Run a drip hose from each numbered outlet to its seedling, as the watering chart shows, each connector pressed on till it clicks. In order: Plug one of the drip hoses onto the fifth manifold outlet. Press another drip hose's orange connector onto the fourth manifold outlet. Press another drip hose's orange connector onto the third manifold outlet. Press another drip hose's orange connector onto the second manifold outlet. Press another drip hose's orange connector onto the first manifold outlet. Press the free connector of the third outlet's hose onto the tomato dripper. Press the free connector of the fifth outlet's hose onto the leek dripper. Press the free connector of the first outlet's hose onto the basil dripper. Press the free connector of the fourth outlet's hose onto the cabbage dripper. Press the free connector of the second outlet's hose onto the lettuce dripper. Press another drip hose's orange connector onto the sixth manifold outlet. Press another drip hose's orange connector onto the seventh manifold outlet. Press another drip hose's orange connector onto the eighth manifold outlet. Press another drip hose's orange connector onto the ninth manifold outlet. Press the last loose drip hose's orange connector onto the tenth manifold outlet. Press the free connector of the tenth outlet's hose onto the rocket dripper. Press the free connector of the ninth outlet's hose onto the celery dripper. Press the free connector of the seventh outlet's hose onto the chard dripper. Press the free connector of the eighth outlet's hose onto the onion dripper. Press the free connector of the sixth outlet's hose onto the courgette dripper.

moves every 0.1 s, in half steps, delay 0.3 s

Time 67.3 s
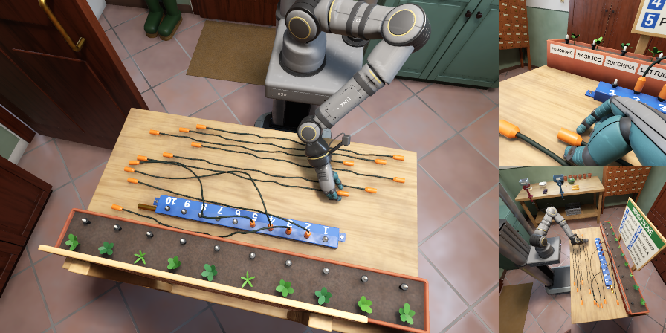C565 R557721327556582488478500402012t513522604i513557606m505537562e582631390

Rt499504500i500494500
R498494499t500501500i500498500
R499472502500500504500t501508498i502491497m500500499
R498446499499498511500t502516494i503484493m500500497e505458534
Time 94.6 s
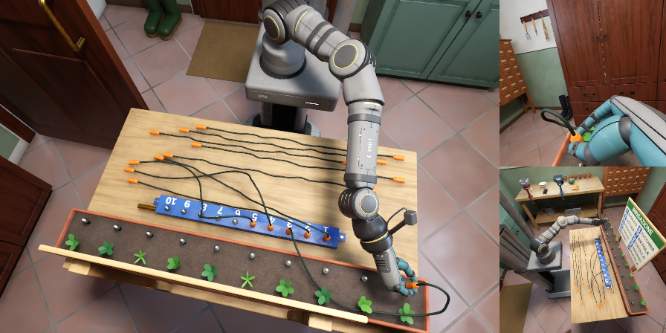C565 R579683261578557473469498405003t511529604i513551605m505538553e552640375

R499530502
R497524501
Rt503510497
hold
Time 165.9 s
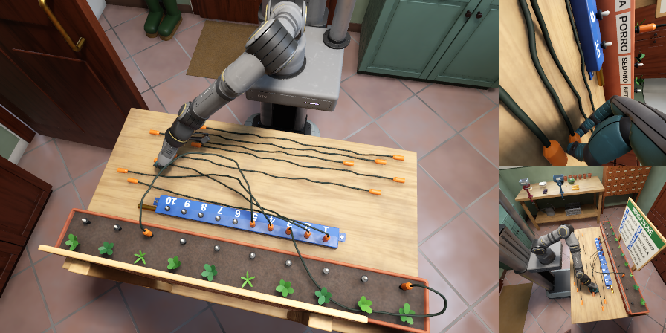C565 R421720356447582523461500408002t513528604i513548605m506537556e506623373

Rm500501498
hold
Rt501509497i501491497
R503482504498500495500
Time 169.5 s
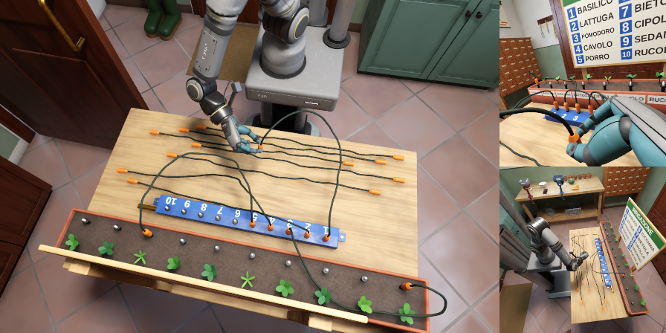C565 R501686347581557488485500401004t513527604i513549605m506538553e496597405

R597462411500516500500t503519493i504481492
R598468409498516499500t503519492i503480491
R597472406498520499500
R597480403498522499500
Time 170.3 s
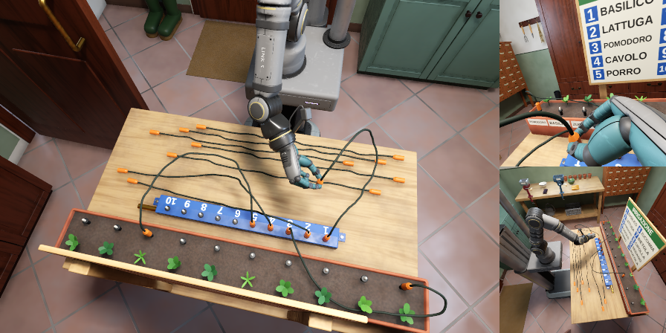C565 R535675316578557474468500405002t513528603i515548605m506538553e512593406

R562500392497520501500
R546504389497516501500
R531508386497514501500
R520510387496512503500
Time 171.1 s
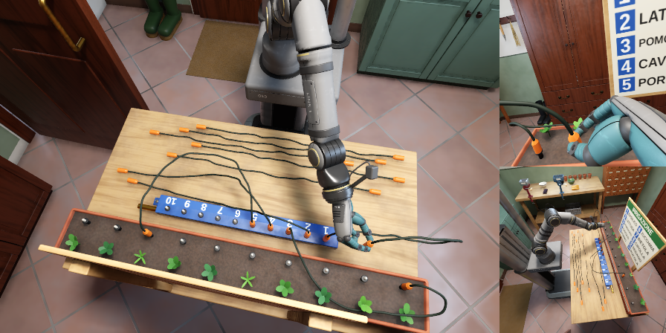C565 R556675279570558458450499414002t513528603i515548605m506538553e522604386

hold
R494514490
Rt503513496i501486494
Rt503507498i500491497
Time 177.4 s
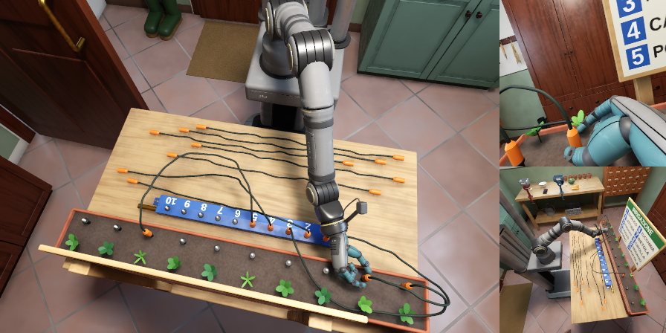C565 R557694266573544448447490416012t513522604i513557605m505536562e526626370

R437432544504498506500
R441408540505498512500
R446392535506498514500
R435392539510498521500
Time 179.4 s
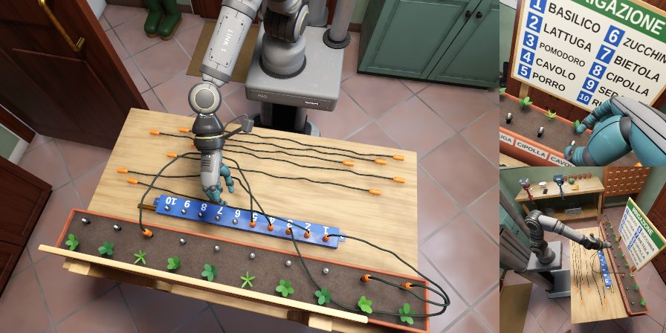C565 R478665308530592473463485408012t513522604i513557605m505536562e507593406

R380500558515496532500
R380498558516496531500
R380500558516496531500
R380500558513496531500
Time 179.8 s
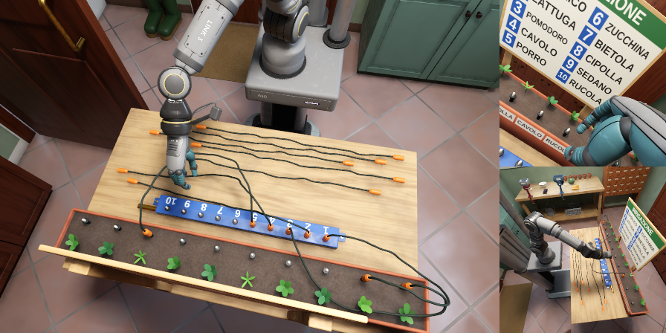C565 R457665319513597481468486406012t513522604i513557605m505536562e504594407

R380502558513496531500e465512498
R380506558513496531500
R382516559515496532500
R389536555516496535500
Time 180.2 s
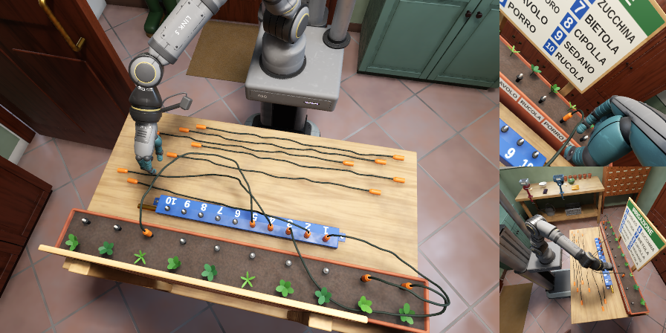C565 R435665329495599490473489404012t513522604i513557605m505536562e500595406

R398556551516496535500
R412580545516496535500
R425598538514496534500
R436612532514496534500e437538508
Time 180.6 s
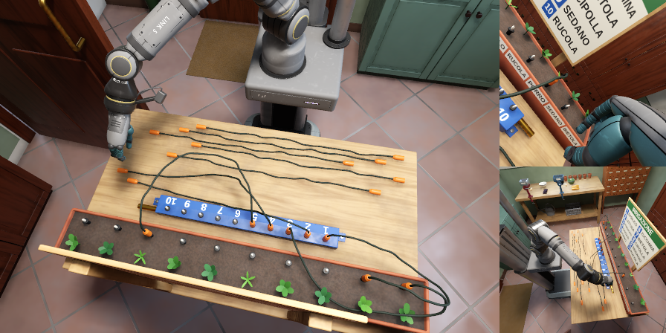C565 R415669339476597498478492403012t513522604i513557605m505536562e493598405

R446618526513496531500e424544526
R460618522511498526500
R471614517510498521500
R484604510507498517500
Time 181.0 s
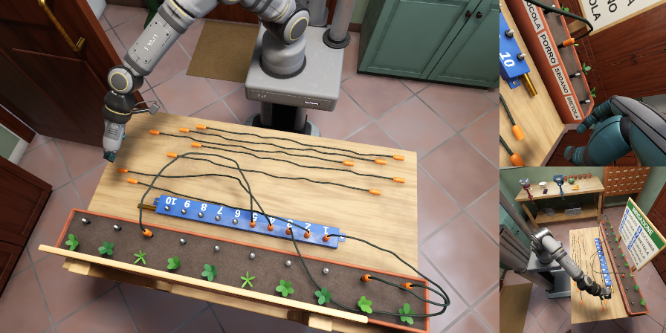C565 R401685346457590505481496402012t513522604i513557605m505536562e484604404

R491586504504500513500e412590592
R493550501502500510500
R497522496499500506500
hold
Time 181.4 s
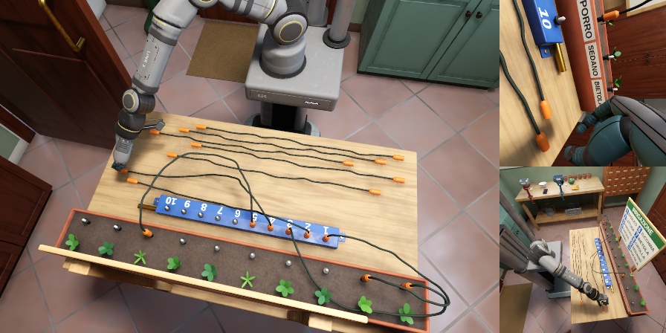C565 R396706349447584510483501401012t513522604i513557605m505536562e468615414

R501500498
hold
hold
hold
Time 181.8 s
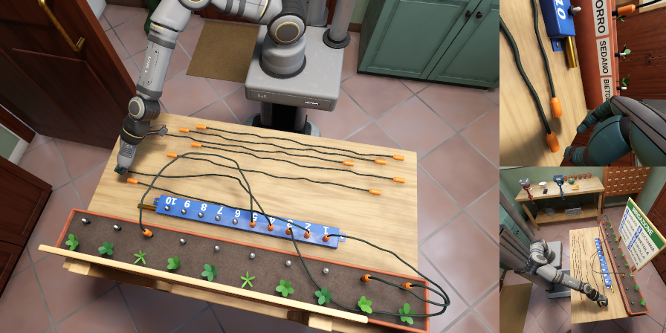C565 R395710349444582510483500402012t513522604i513557605m505536562e461623421

R503500499
hold
hold
R501500498
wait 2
R498518499
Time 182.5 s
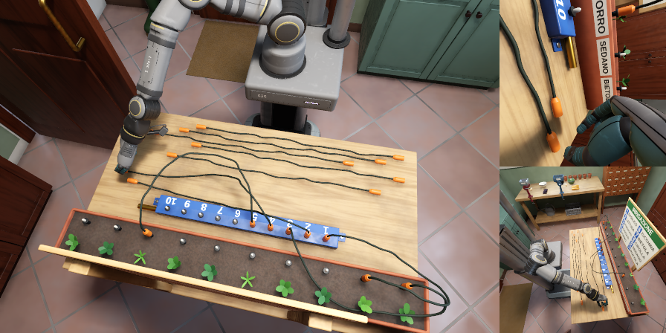C565 R395710349444582510483500401012t513522604i513557605m505536562e461624422

R494536499
R491546500
R488546501
R490540502
R495534502
R497520501
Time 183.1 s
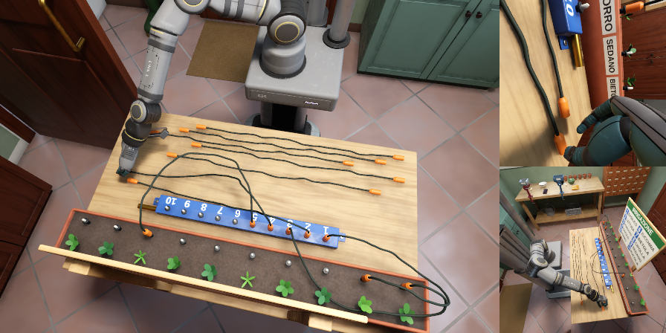C565 R395715349444582510483500401012t513522604i513557605m505536562e459628422

R500510500
Rt500501500i500499500
Rt501508498i501493498m500500499
Rt501514496i501487496m500500497
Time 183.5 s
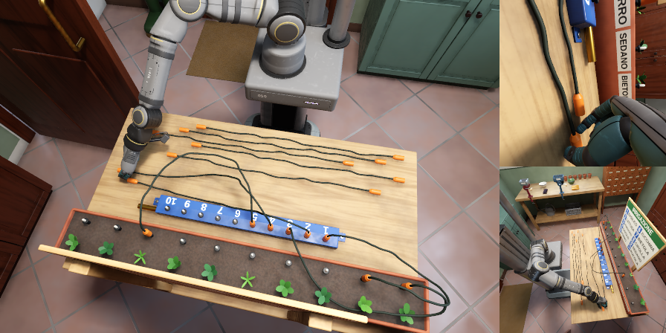C565 R393721349444582510483500401012t513522604i513557605m505536562e456634423

Rt502518494i502483494
Rt502516495i502485495m500500497
R500500500i503485495m500500497
Rt502514495
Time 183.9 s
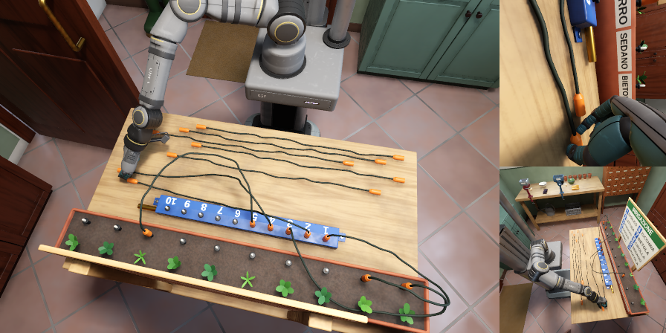C565 R393721349443582510483500401004t513528603i513553604m505536561e456634423

Rt502516494i503483494m500500497
hold
R501498498i502482493m500500497
R501474498
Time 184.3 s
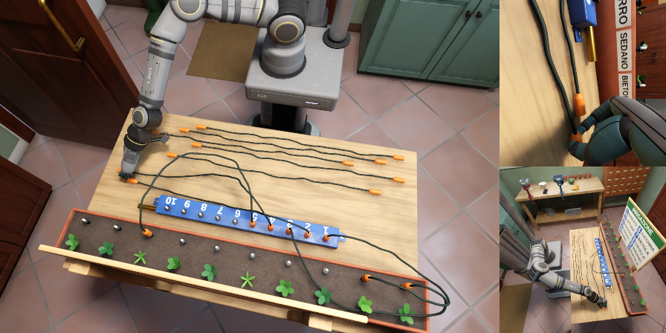C565 R393721349443582510483500401001t512530603i514551604m505537557e456634423

R504450502500498496500t503517494
R520436513498498486500t503511497i502488496m500501499
R539444525497498471500t503506499i501493498m500501499
R552454534493500461500t503507498i501492498
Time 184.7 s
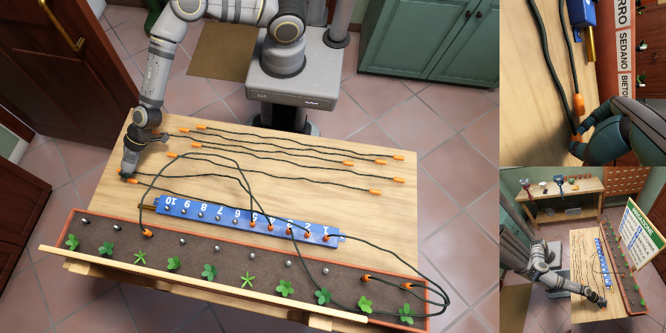C565 R393720349444582510483500401001t512530603i514551604m505537554e457633423

R554460539491502457500t502510497i501490497e571420435
R555468542490504454500t502512496i502488496e555446463
R558478545492502453500t502514495i502485495e536464487
R560484544493502452500t502516494i502483493e526474498
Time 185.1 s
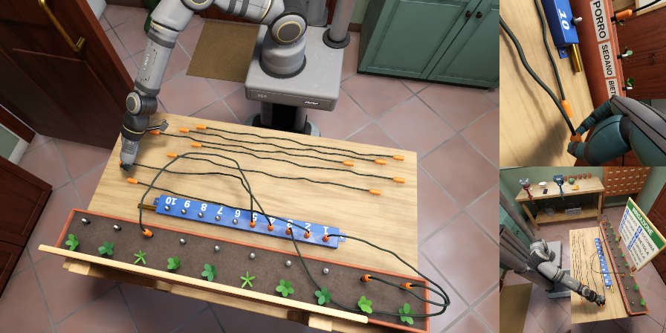C565 R399711352455589508485501401003t513529604i514551605m505537553e465618416

R562484541493500452500t503518493i503482492e518480505
R564484537494500450500e512486508
R564484533493500452500t503519492i504481492
R565486527493500452500
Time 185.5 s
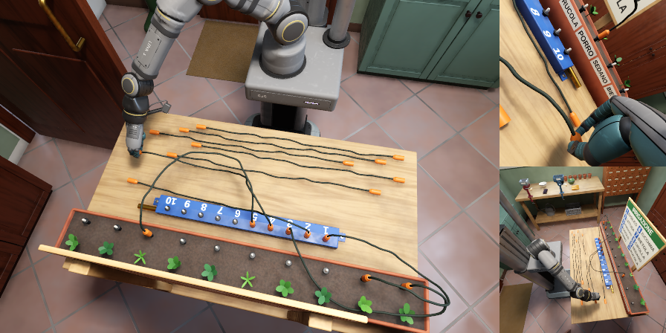C565 R409707359479598502483499401002t513529604i513551605m505537553e473610412

R566486520493500452500
R569486515493500452500
R571486511492500451500
R571486507492500451500
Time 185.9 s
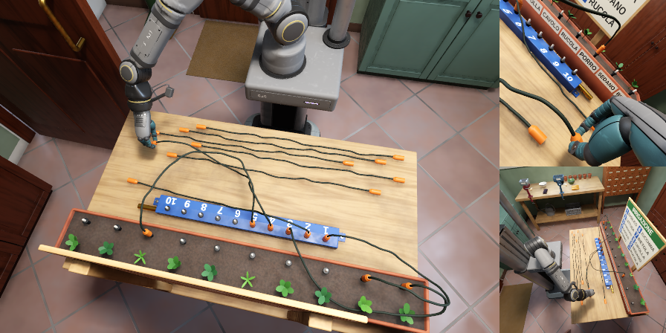C565 R421704365507600498483499402001t512530604i513550605m505537553e475607413

R570486504492500451500
R571486502492500453500
R572486503492500453500
R573486502492500453500
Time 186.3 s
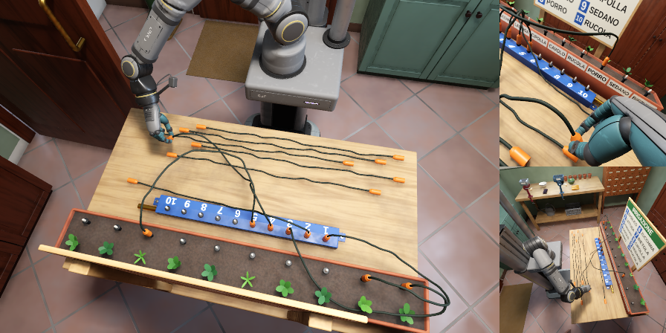C565 R434701367535593493482499402001t512530603i513551605m505537553e475607415

R577486499492500453500t504516494i503484493e490506511
R587482493492500453500t504518493i503482492
R598476485491500455500t503511497i501488496
R608466470493502465500t503507498i500492497
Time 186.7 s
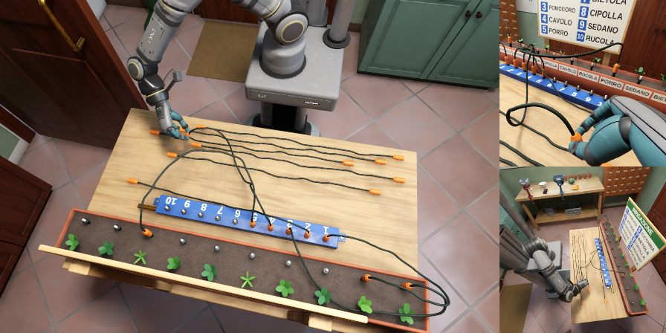C565 R447699368559580489482500402001t512530603i513551605m505537553e474607415

R612460456497502476500t503509497i501491497
R613456446497504487500t502508498i501492498
R609454437498506495500
R596450426499510497500t502509497i502490497
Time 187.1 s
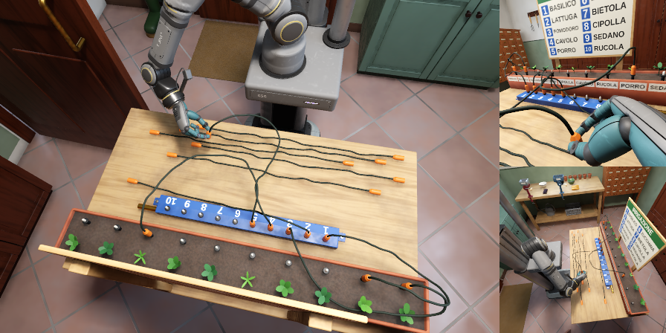C565 R461695366576564486482500402002t512529604i513551605m505537553e475606416

R580448413500516500500t502508497i502491497
R558446399500524500500
R535448388500532500500t502509497
R511450382500536500500t502512496i501489496
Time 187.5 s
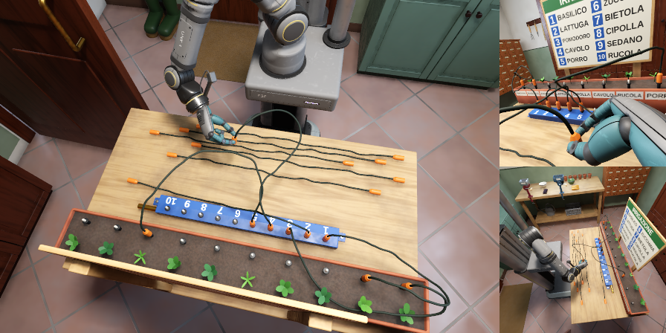C565 R481687356580557483479500402003t513529604i513551605m505537553e486598415

R493456377500540500500t502514496i501487495
R478464376498540499500t502516495i502485494
R465474374498540499500t503518494i503483493
R453486377498538499500t503519492i504481492e472524463
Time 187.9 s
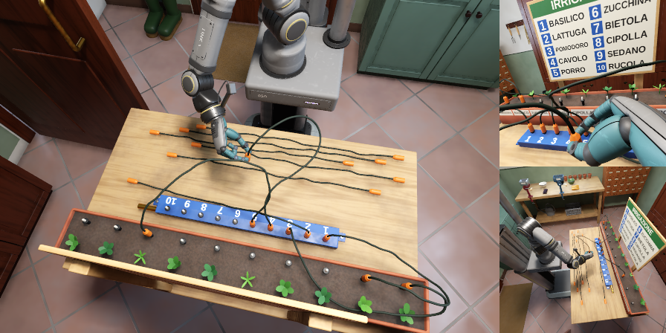C565 R490677336576558470463500407003t513529604i514551605m505537553e496594414

R445494380499536502500
R441502387499532502500
R441508391499528502500
R444518399496522503500
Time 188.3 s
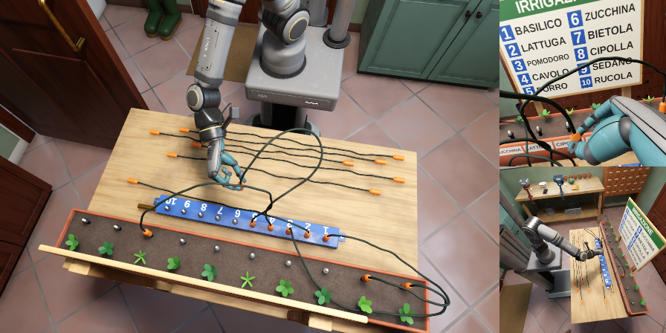C565 R486672314568557454443501418002t513530604i513551605m505537553e496595409

R448528408496518503500
R458546429496512503500
R468558452498508504500
R479548476
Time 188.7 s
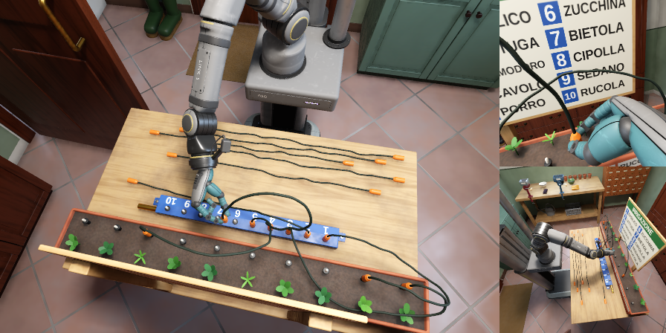C565 R476673295559557443431500428001t513530604i513551605m505537553e489603400

R488526489
Rt502515494i503483493
R497500501499502502500t501509497i501489496
Rt501507498i501491497
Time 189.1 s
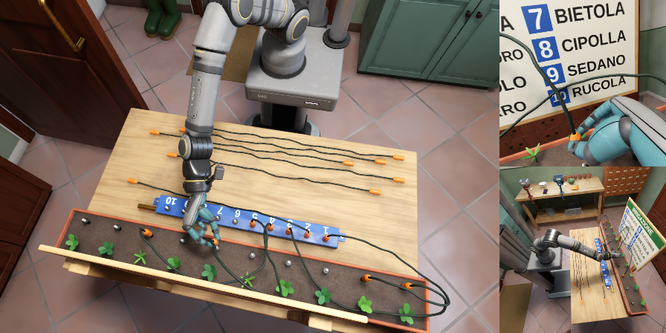C565 R471682285556557440427498431001t513530604i513551605m505537553e485611392

R500500500
R498500499i501492497
hold
R498502499
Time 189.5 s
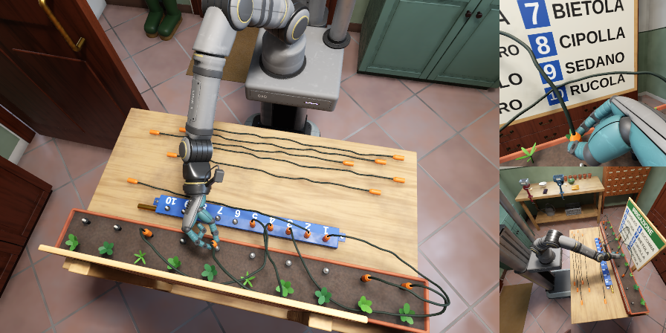C565 R470683285555557439427497432002t513529604i513551605m505537553e485612391

R500510500496500494500
R500518500495500488500
R499528502
R499532502496500494500
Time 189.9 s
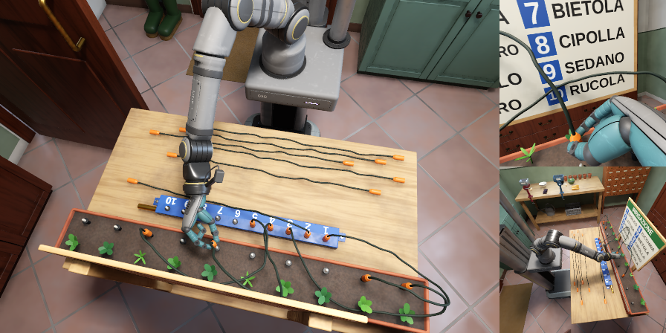C565 R470683285554557439427497432003t513529604i513551605m505537553e485612391

R499530502
R500524500
R500514500
hold
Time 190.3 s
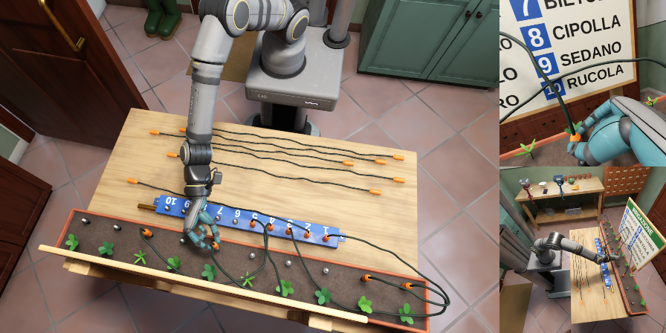C565 R470687285557553437426499432003t513529604i513551605m505537553e483615390

R500502500
Rt500511497i502490497
Rt500513496i502487496
R500502500499498502500t501517493i503483493
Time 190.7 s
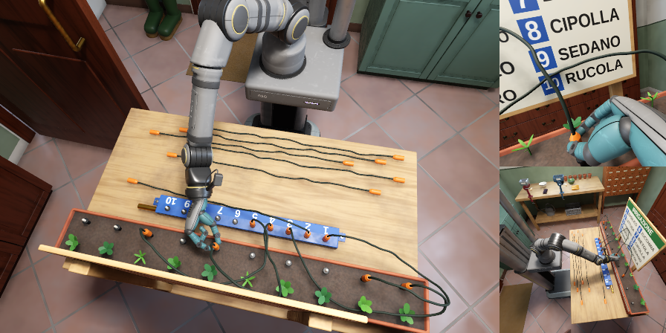C565 R470690285557552437426499432003t513529604i513551605m505537553e482617389

R502512501495498506500t502525488i505474487
R503522504490500511500t503529485i506471484
R504532505489500512500
R502536505492500512500i506471483
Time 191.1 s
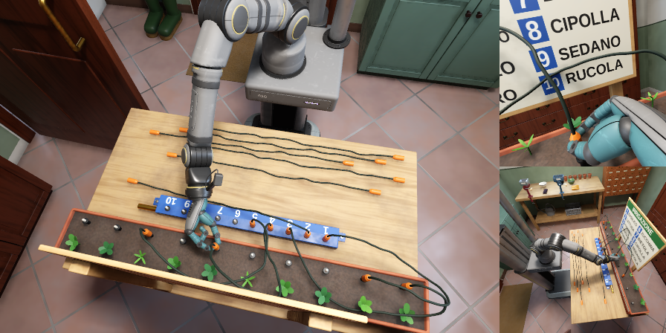C565 R470690285557552437427499432002t513530604i513551605m505537553e482617389

R501534503495500509500t501527486
R502528501501500503500t501528485i505471484
R501512498507500495500
R499504497514500489500
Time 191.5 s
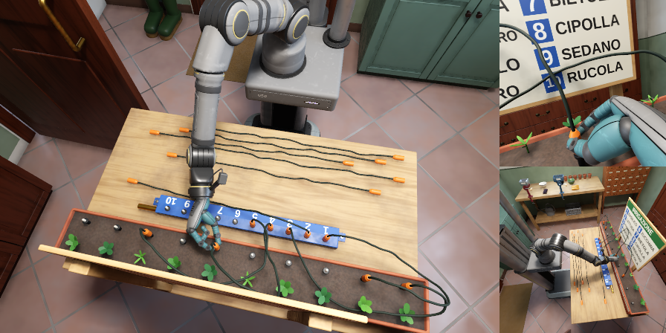C565 R470692286554552434427489432000t516531603i514551605m505537553e482618387

R499502497514500489500
hold
hold
hold
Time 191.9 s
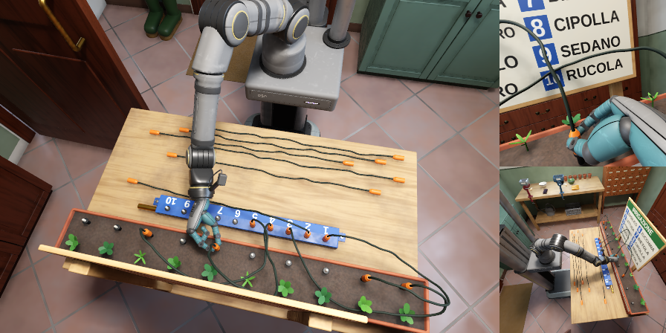C565 R470693285555552435427493432000t516531603i514551605m505537553e482619387

hold
Rt501515494i502484494
R500504500t501500500i500499500
Rt500499500i500501500
Rt500499500i500501500
Rt499499500i500502500
Rt499498500i500502500
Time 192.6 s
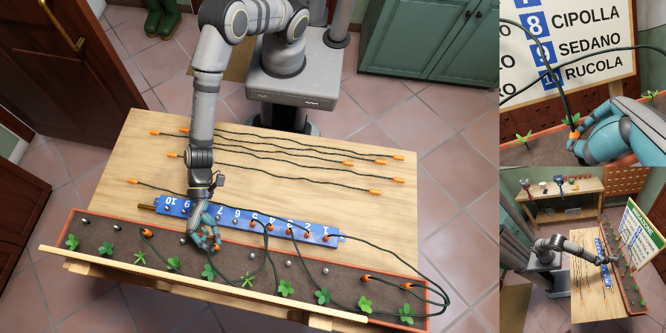C565 R470693285556553436427496432002t516530604i514552605m505537553e482618388

Rt499497500i500503500
hold
Rt499496500i500501500m500499503
Rt498496500i499500500m500499506
Rm500499506
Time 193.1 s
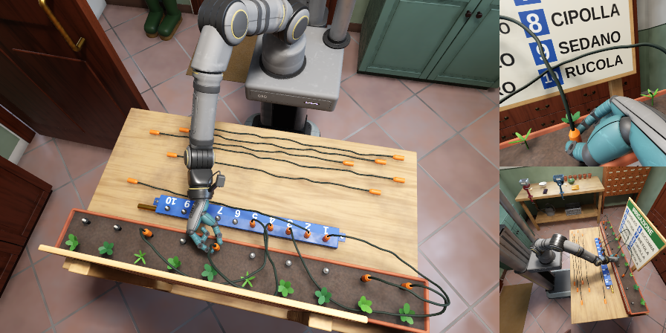C565 R470693285556553437427496432007t515527604i514556605m505537553e482619388

Rt498498501i499500500m500500505
Rm500500504
R497498501m500500502
R489490512m500500502
R473474531
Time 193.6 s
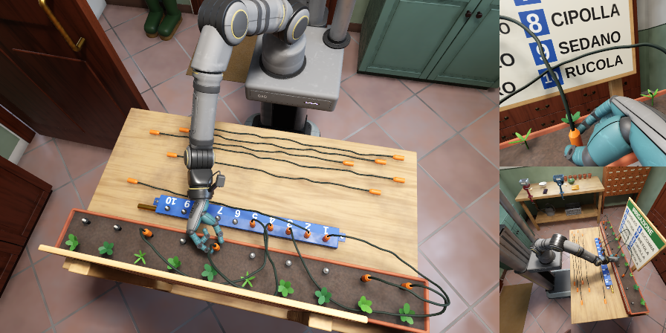C565 R470693285556553437427496432011t514523604i513556605m505536559e482619388

R458456548503500504500
R448438557504498509500
R446428558510494516500
R444420557514492525500
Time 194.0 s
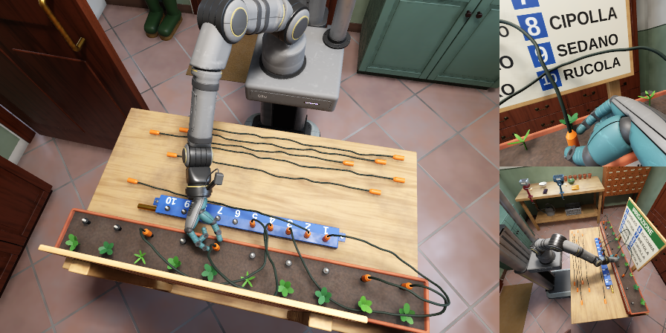C565 R469691287556553437427496432011t513522605i513556605m505536562e481617390

R439426554519490532500
R437442553524488537500
R432464553526488538500
R431480552525488540500
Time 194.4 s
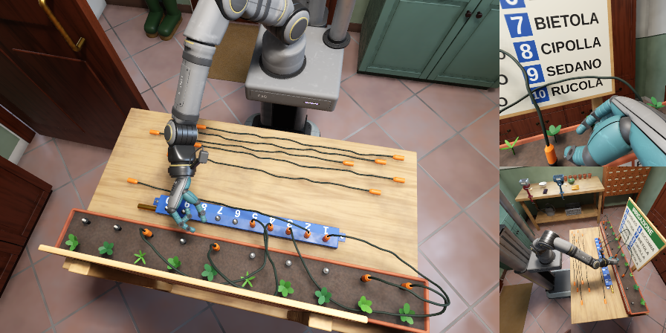C565 R459680297553560440429493430011t513522605i513556605m505536562e483608398

R429490551525488540500
R429494551525488540500
R429496551525488540500
R432498550526488541500
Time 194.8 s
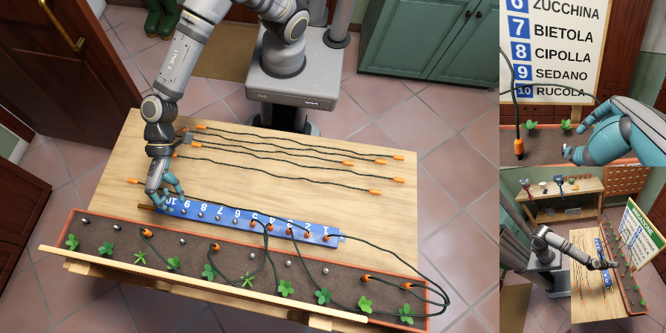C565 R448673307541578453436488424011t513522605i513556605m505536562e487603402

R432500550526488541500
R434504549525488540500
R435510548525488540500
R439520545525488540500
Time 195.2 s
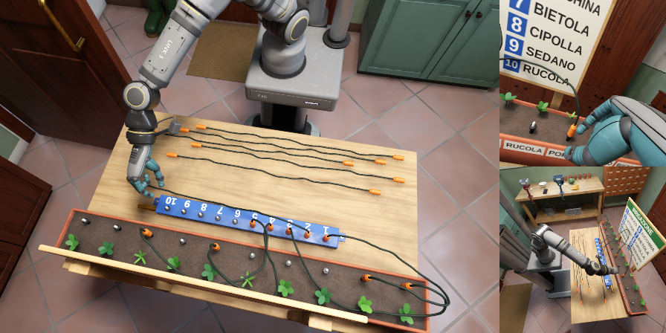C565 R435673316523592468445485418011t513522605i513556605m505536562e488602402

R442528542525488540500
R448538541525488540500
R451548538524488541500
R455556535524488541500e482512500
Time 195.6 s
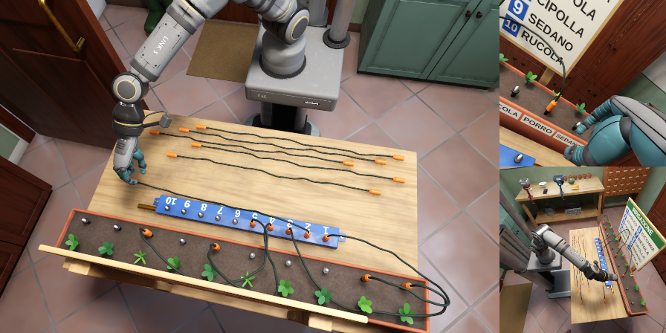C565 R423674325502599483455486412011t513522605i513556605m505536562e488603402

R461566532525488540500e477516502
R462574530525490540500
R466582527525490540500
R472594524523490539500
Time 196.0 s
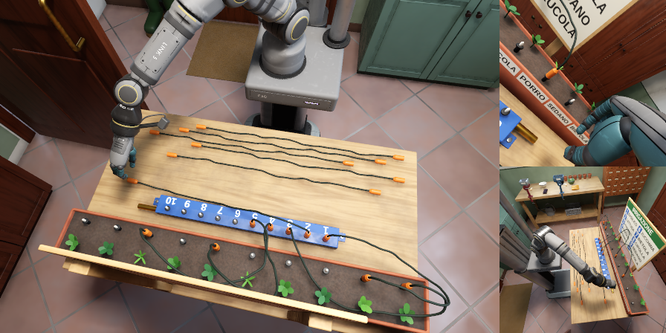C565 R413682332479598496465489407011t513522605i513556605m505536562e486604401

R479598519521490533500
R489598512517492529500
R495576504511494522500
R500544500505496512500
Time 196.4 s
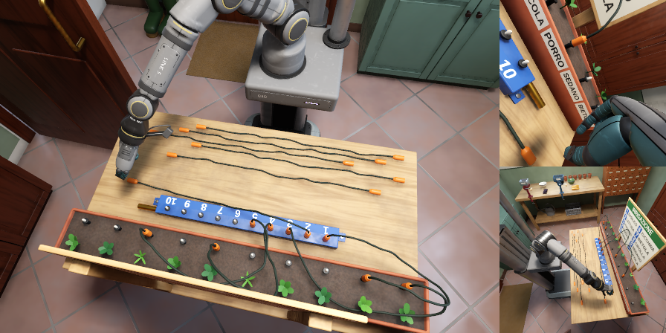C565 R406696337457590508473496404011t513522605i513556605m505536562e480609402

hold
hold
hold
R496518500500504500500
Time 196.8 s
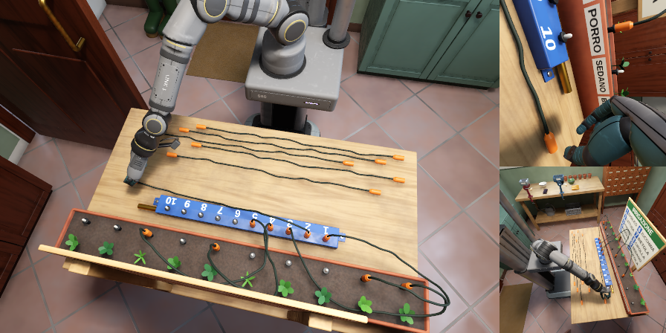C565 R404709339445582513477500403011t513522605i513556605m505536562e471616404

R493536501500508500500
R491548500500510500500e488532480
R490546502
R491540500500504500500
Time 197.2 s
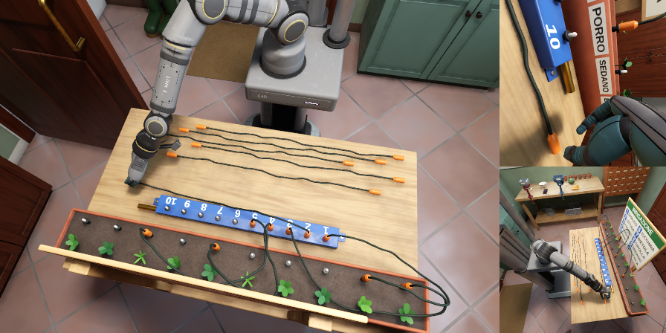C565 R404711339444582514476500403011t513522605i513556605m505536562e470617404

R492534503
hold
R499510502
R502504501
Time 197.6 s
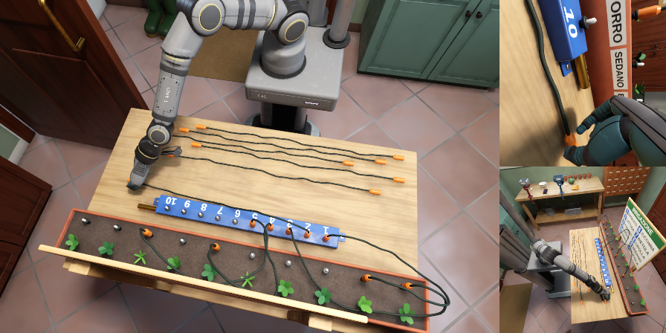C565 R403719339445582516472500404011t513522605i513556605m505536562e468623401

hold
Rt501499500
Rt501503500i500497500
R501502498t500506500i500495500
R503502499
Rt501506500i501494500
Rt501506500i501493500
